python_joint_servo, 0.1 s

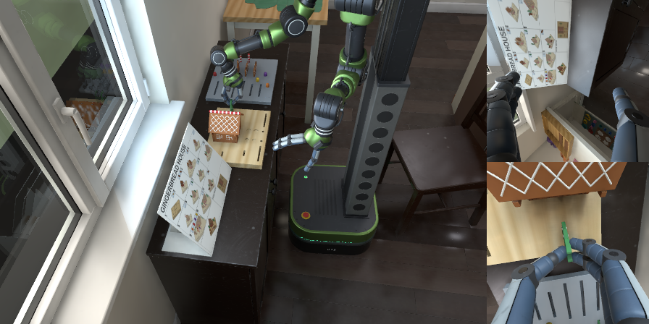R joints -15 24 53 18 -107 18, 534 -53 901, 12 12 -99, 99 -9 11, 1, tips 0 -8 145, 12 10 146, -12 10 147. L joints 71 -24 137 0 -105 -71, 250 449 1099, 68 10 -73, -74 8 -67, 126, tips 0 75 145, 12 -74 147, -12 -74 147. Torso joints 826. Base. Camera 273 1378 2161, 10 -64 -76, -99 -10 -5
right.servo_j([-0.265, 0.424, 0.923, 0.308, -1.866, 0.313])
right.gripper.move(0.001)
right.move_thumb(0.000, -0.008, 0.145)
right.move_index(0.012, 0.010, 0.146)
right.move_middle(-0.012, 0.010, 0.147)
left.servo_j([1.240, -0.418, 2.392, 0.002, -1.837, -1.239])
left.gripper.move(0.126)
left.move_thumb(0.000, 0.075, 0.145)
left.move_index(0.012, -0.074, 0.147)
left.move_middle(-0.012, -0.074, 0.147)
torso.move(0.826)
base.move(0.000, 0.000, 0.000)

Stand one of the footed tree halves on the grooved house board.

right.servo_j([-0.340, 0.492, 0.809, 0.229, -1.844, 0.421])
right.gripper.move(0.000)
right.move_thumb(0.000, 0.003, 0.140)
right.move_index(0.012, 0.001, 0.142)
right.move_middle(-0.012, -0.002, 0.142)
left.servo_j([1.239, -0.418, 2.392, 0.001, -1.837, -1.238])
